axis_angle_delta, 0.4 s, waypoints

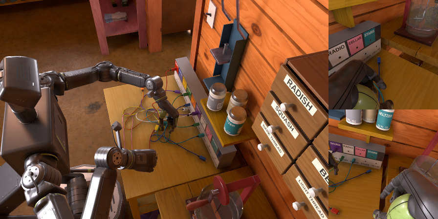R 400 -220 253, 9 37 -93, 97 -23 0, 12, tips 15 28 124, 15 66 125, 7 44 74, -10 40 66, -22 40 59. L 540 -25 106, -34 -49 -81, -82 57 0, 12, tips 15 -28 124, 15 -66 125, 7 -43 74, -10 -40 66, -21 -39 59. Base. Camera 324 -681 1125, 18 60 -78, 96 -28 1

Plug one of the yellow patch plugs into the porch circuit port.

right position: 0.0 0.2 0.0; thumb: -0.1 0.0 0.0; index: 0.0 0.0 0.0; middle: 0.0 0.0 -0.1; ring: 0.0 0.0 0.0; little: 0.0 0.0 0.0
left position: 0.0 0.1 0.0; rotation: 0.48 -0.60 -0.64 0.1; gripper: 1.1; thumb: 0.0 0.0 0.0; index: 0.0 0.0 0.0; middle: 0.0 0.0 0.0; ring: 0.0 0.0 0.0; little: 0.0 0.0 0.0
base: 0.0 9.9 -0.1
